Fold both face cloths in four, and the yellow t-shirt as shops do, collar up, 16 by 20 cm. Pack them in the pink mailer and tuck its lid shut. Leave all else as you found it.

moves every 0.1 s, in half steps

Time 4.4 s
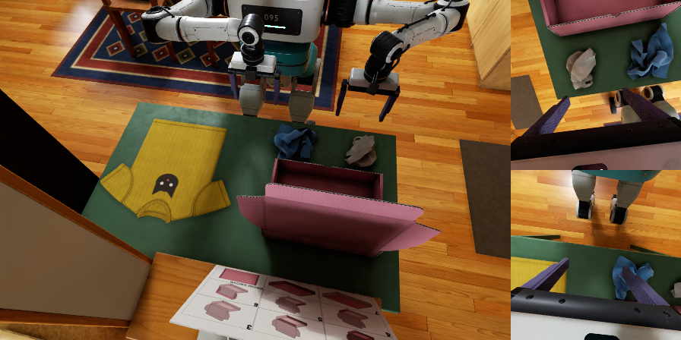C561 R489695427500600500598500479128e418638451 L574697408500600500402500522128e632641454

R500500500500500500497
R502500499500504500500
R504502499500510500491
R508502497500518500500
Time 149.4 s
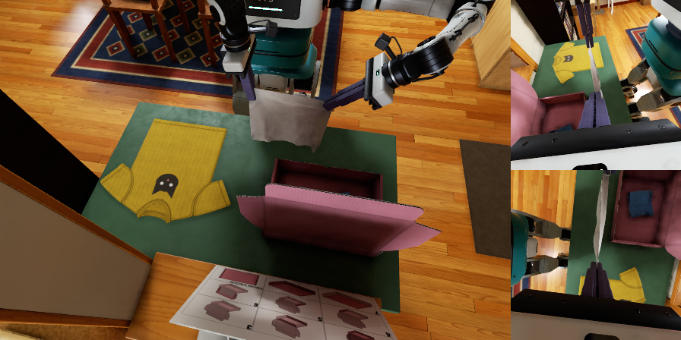C561 R488660398514599497478500402002e435565454 L538658387431571515521500598002e631624434

hold
hold
hold
hold
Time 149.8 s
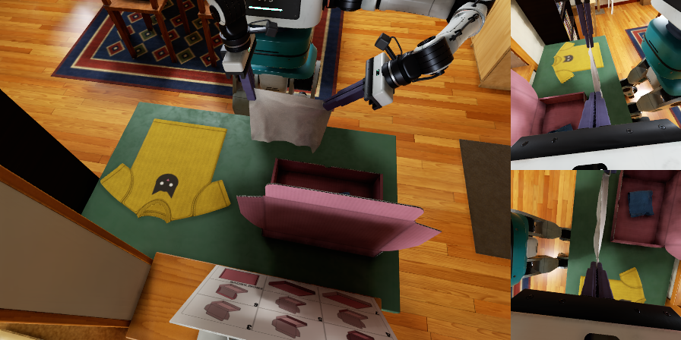C561 R488660398514599497478500402002e435565454 L538658387431571515521500598002e631624434

hold
hold
hold
hold
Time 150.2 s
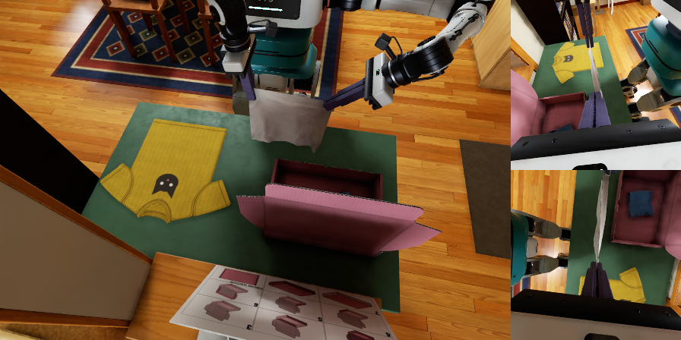C561 R488660398514599497478500402002e435565454 L538658387431571515521500598002e631624434

hold
hold
hold
hold
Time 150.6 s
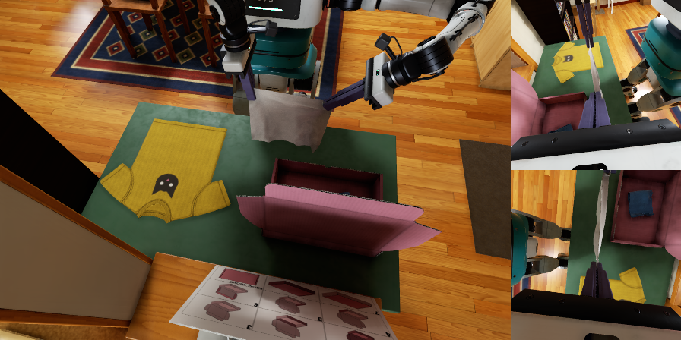C561 R488660398514599497478500402002e435565454 L538658387431571515521500598002e631624434

hold
hold
hold
R502502509 L502502509
R502506519e488500504 L504506518
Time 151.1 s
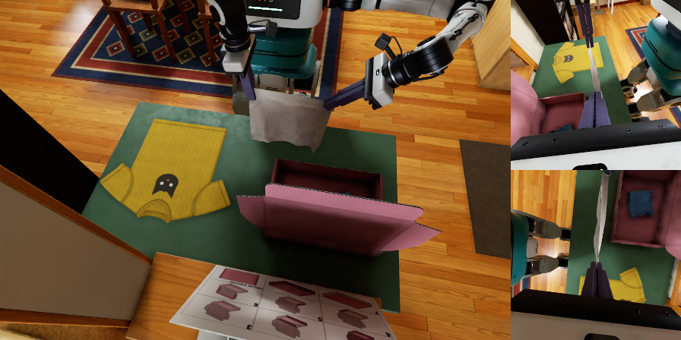C561 R488660398514599498478501402002e435565454 L538658387431571515521500598002e631624435

R504510530e478500505 L508510529
R507514541e475500507 L510514541
R508514545e475500507 L510516545
R508514545e477502506 L512516544
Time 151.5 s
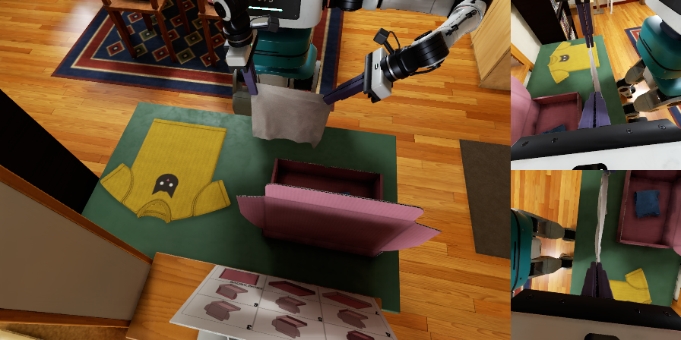C561 R489663406514599497478500402002e430565455 L540661395431571514521501598002e634626442

R508514545500498500500e479502506 L511516543503500500500
R508516545e489496509 L511516543
R508514545 L512514544
R510514545 L510514545
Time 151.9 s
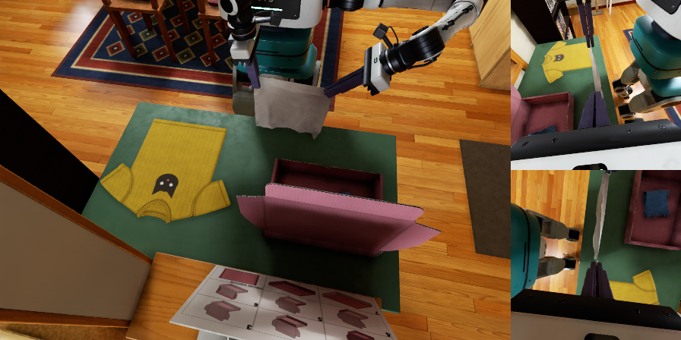C561 R491666416514599497479500402002e428564457 L542664405431571515521500598002e637628451

R510514545 L510514545
R508514545e497496510 L512514544
R507512541e491502505 L510514541500502500500
R507512535e495500504 L507512535
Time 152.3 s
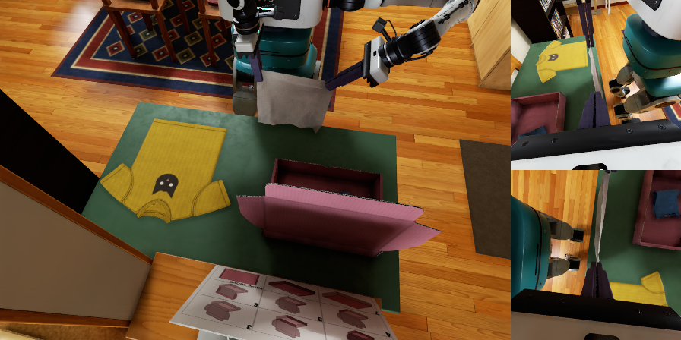C561 R493669425514599497479500402002e428563460 L544667413431571515521500598002e639631461

R506508526e501496504 L507508525
R504504518 L505504516e501510517
R502502509 L503502508
hold
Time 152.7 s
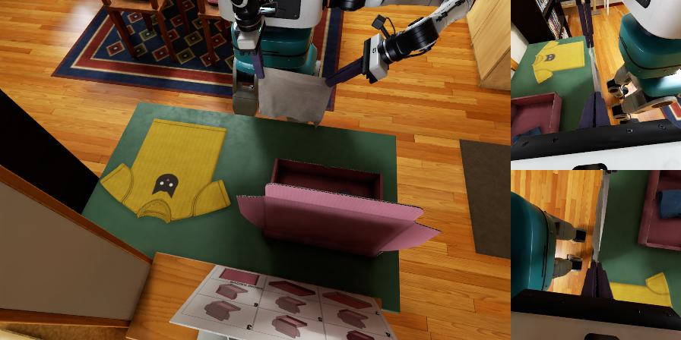C561 R494670430514599497479500402002e429562460 L545669418431570515521500598002e640633465

hold
hold
hold
R498506494 L499506496
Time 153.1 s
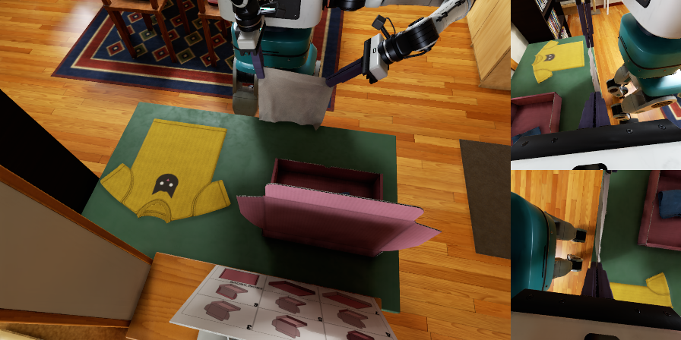C561 R494670430514599497479500402002e429562460 L545669418431570515522500598002e640633465

R496512488 L498514488
R494520479 L498522478
R493526472 L495526471
R491530469 L494528469
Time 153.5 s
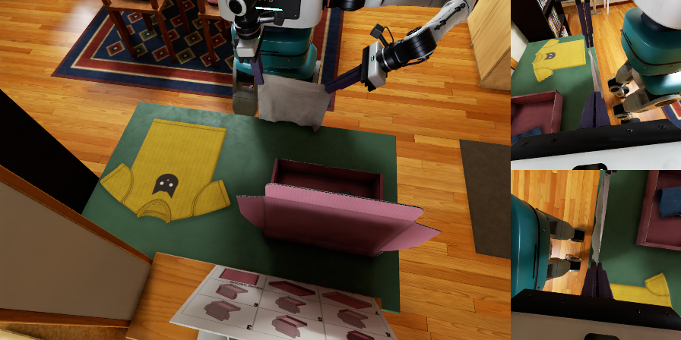C561 R493674426514599497479500402002e430564456 L544672415431570516522500598002e639632461

R491530466 L494530467
R491528466 L495530468
R492528468 L495530468
R492530468 L494530467
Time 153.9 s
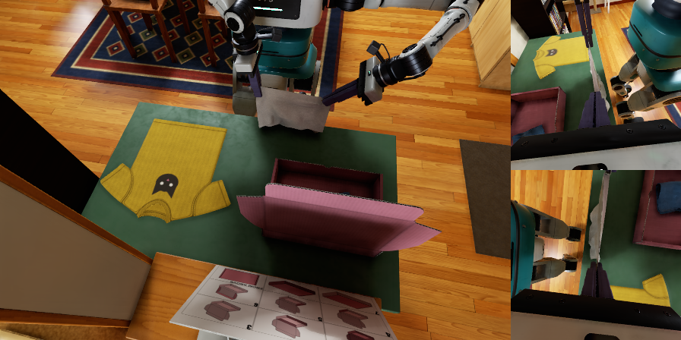C561 R491681418514599497479500402002e430568450 L543679407431570516522500598002e638630454

R492530468 L494530467
R491528466 L494528467
R491528466 L494528467
R490528467 L493528465
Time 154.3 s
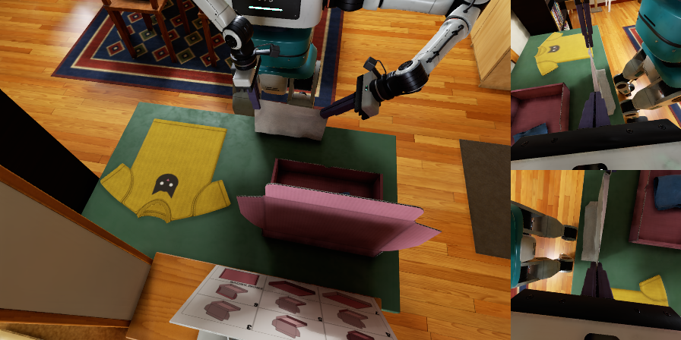C561 R490687411514599497479500402002e431573444 L541686400431570516522500598002e636629446

R491528466 L494528467
R491528466 L494528467499498498500
R491528466 L494528467
R491526466 L494526464
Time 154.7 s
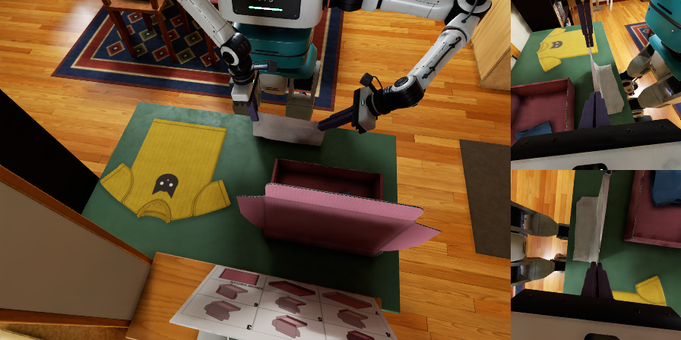C561 R488693404514599497479500402002e431579439 L539692393431570515521500598002e633629439

R491526466 L494528464
R491526463e505522481 L494528464
R491526463e504524482 L494526467
R491526466e494532479 L494526467e482498468
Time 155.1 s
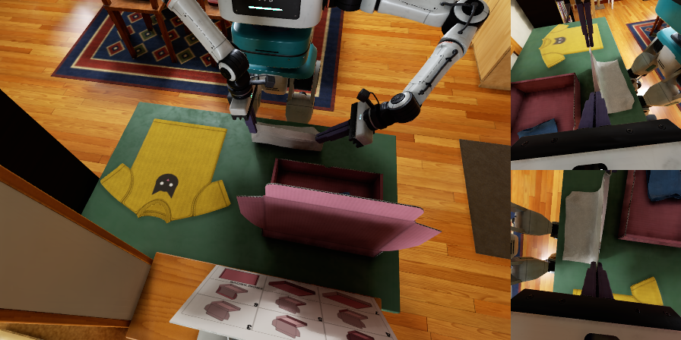C561 R487699396514599497479500402002e432584434 L538698385431570515521500598002e629630432

R491526466e483540478 L494526464499500498500
R491522466e480542478 L494522464
R492520471e479542481 L496520472
R494514479e483530488 L497514480
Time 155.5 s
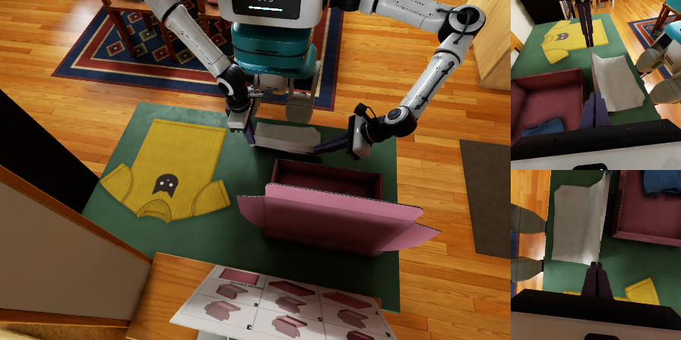C561 R485704389514599497479500402002e428594429 L536703378431571515521500598002e625630425

R494508487e489520493 L497510487
R498502491
L502500499
hold
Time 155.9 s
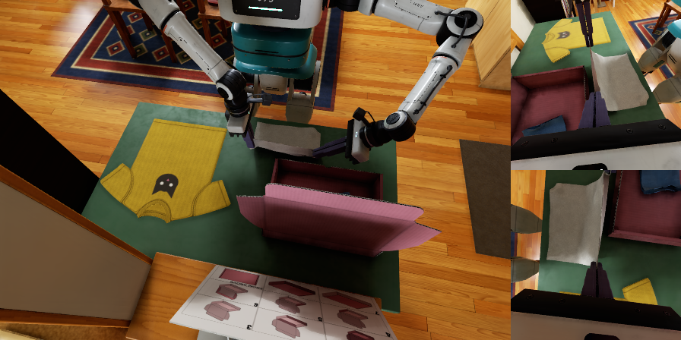C561 R485706387514599497479500402002e427596428 L536704376431571515521500598002e624631423

R498500501
hold
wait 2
R499496506 L504496505
R500492513e488496504 L504492512497500500500
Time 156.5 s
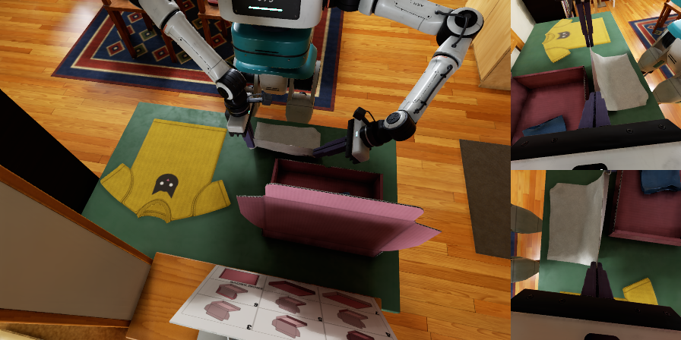C561 R485705388514599497479500402002e427596429 L536704377431571515521500598002e624631424

R502488522497502500500e482496506 L506488521
R501488527496502501500e489486512 L510486528497500500500
R502490529496500501500 L511488530496500501500
R502492529496500501500 L512492528
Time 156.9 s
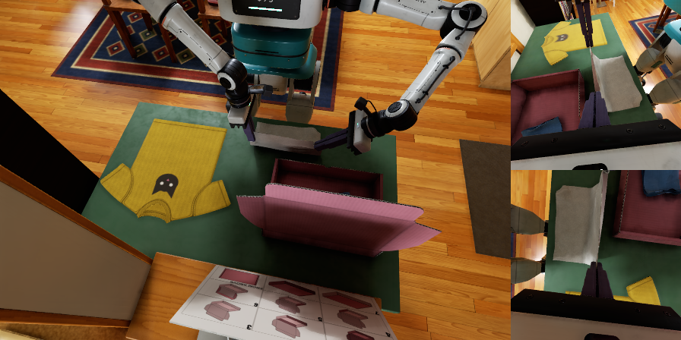C561 R485703393514599494478497402002e425593431 L537701382430571513521503598002e628630430

R501494530497500502500 L511494530497502500500
R501496530497500502500 L511496530494502499500
R502500529497500502500 L511500527494500499500
R501506527497500502500 L513506526496500501500
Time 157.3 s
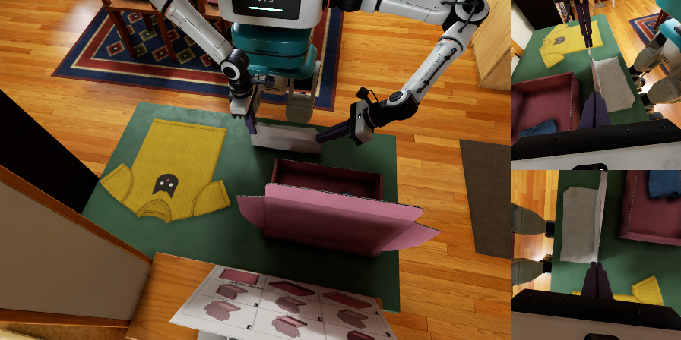C561 R486702399513599491478494403002e427588433 L539700389430570511521506597002e632630436

R501512527496500501500 L513512526496500501500
R500516528496500501500 L513516526494500499500
R500520528497500502500 L511522527
R500522526495500504500 L511524524496500498500
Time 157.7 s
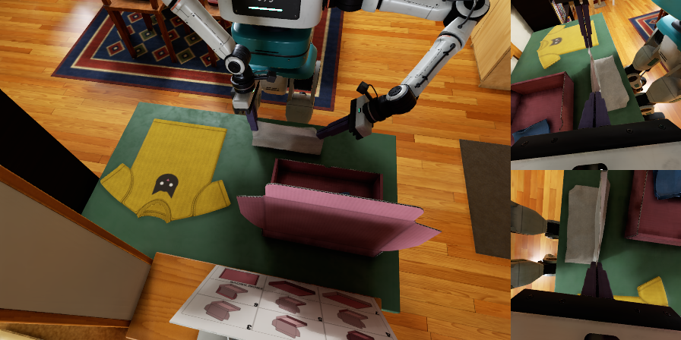C561 R487706405512599488478491403002e432585434 L540703395429570509522509597002e634631442

R500524526494500502500e534490501 L513526523494500499500
R498526527e522500495 L511526524494500499500
R498526527497500502500e514508492 L512526521494498499500
R499524524497500502500e507514489 L512526521494500499500
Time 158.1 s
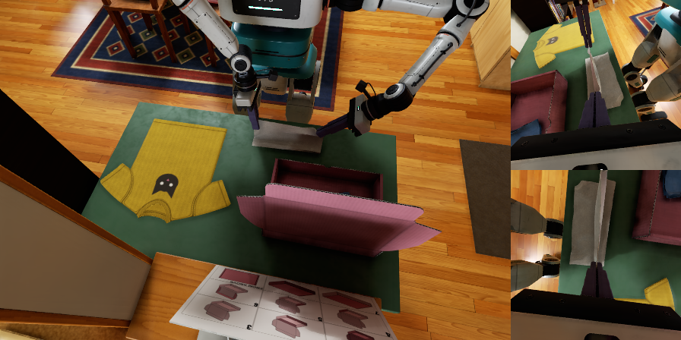C561 R488711410512598484478487403002e437585433 L541709400428569507521513597002e636632446

R500524526497500502500e500518487 L513524520496500498500
R499522524497500502500e493526485 L513524523
R499524524e488532482 L512526521498498497500
R497524522498500501500e485536481 L512526518496498498500
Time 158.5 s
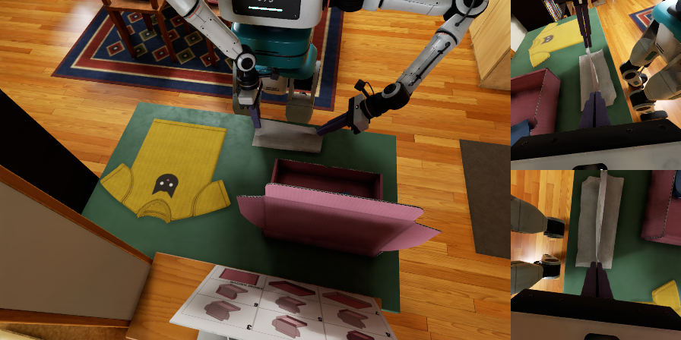C561 R489715414511598482479485403002e436590430 L542713405428569506522515597002e637632450

R497526522e495532484 L512526518
R499526521497502502500e503528485 L512526518
R498524520e510524487 L514526517498500497500
R498522520498500501500e510520490 L514524514
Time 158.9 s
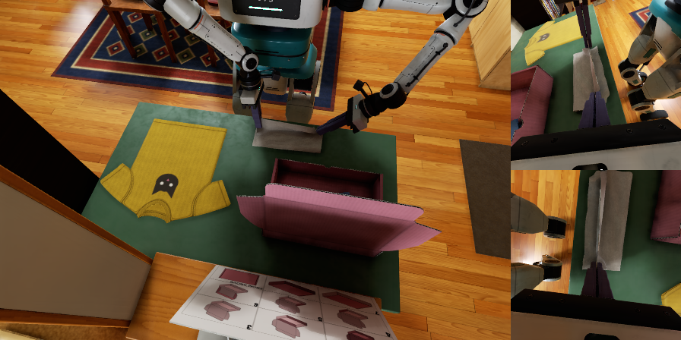C561 R490721419511598481478483404002e437597426 L544719410428569504521516596002e637632451

R496516514 L510518510
R495510509 L508514504
R494506505 L508508501
hold
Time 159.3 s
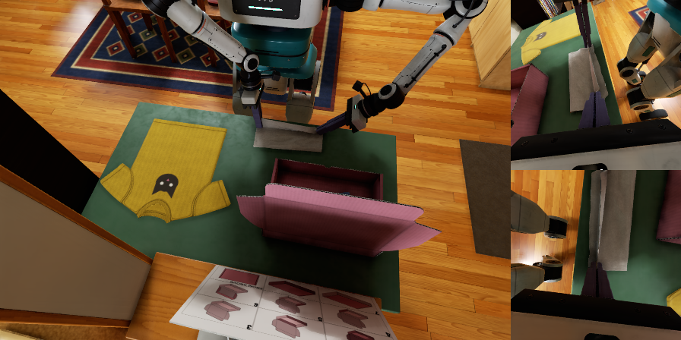C561 R491724421511597480479483404002e437599425 L544722411428569504522517596002e637632451

hold
hold
R493492495 L505494491
R493484488 L504486486
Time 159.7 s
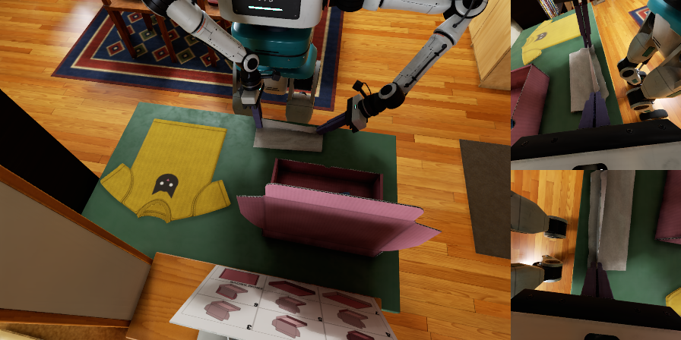C561 R491723420511597480479483404002e437598426 L544720411428569504522517596002e637632451

R491478482 L504482482
R492478481 L502482480
R493486485 L504488482497498500500
R495498494 L505498491
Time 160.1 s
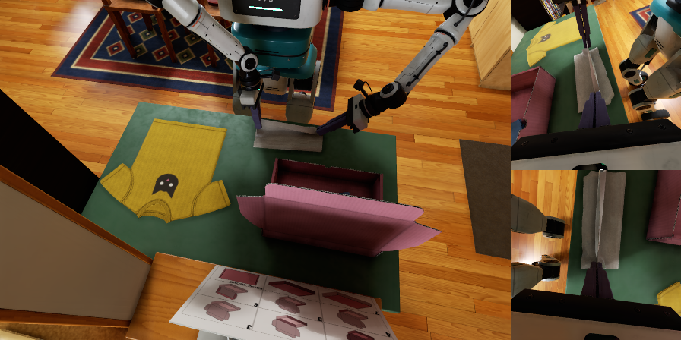C561 R490719417511597481479483404002e436594427 L543717408428569503521517596002e637632451

R497512502 L507512499499500498500
R496522508 L508524504
R496522508 L508524504
R496518508 L507518502
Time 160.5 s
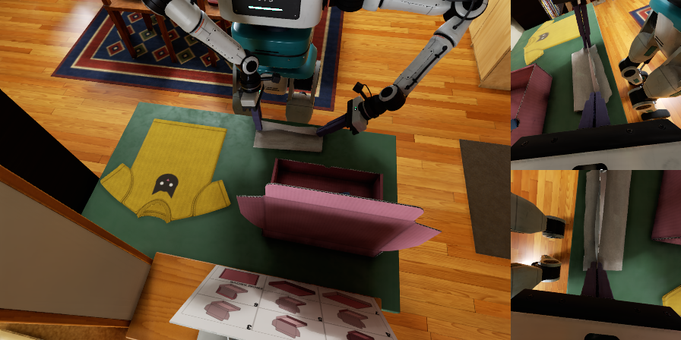C561 R491723418511597481479483404002e437598426 L544721409428569504522517596002e637632450

Re509504498 L507510499
hold
hold
hold
R494502502500500503514 L507502499499498498514
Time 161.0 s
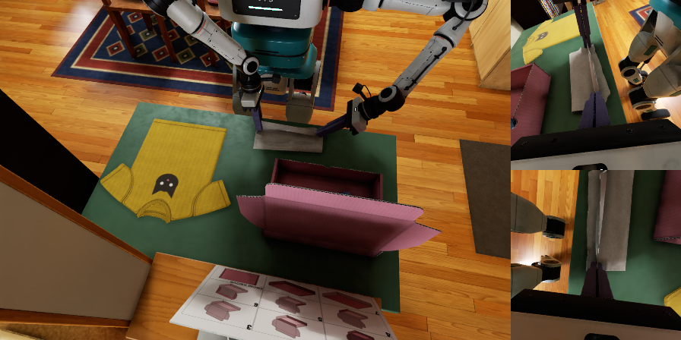C561 R491724418511597480479483404002e438598425 L544722409428569504522517596002e637632449

R497502505501500502515 L508504504500498497515
R501504520507502499500 L510504515506498495500
R502504534513502500516 L511504527511498494516
R502502542517500499500 L512502534513498494500
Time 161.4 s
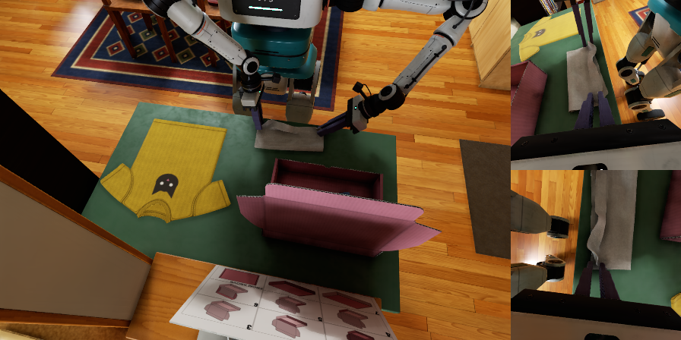C561 R491725422511598485478488403018e438599425 L545723412429570506521513597018e637632451

R507498541516498498500 L509500537513500494500
R504488530510500497500 L510490528509500495500
R501476517504500499506e496478511 L509480518504500499506
R498468507503498500500e497468515 L509474508502496496500
